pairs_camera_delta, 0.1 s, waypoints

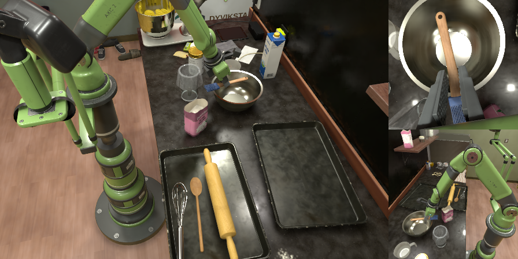R 119 -173 1085, 37 46 81, 42 69 -59, 18. Camera 1591, 1 -65 -76

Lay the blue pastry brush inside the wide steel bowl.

position x=+3 y=+3 z=+7 rotation rx=-1.7 ry=-3.0 rz=+2.6 grip=-10
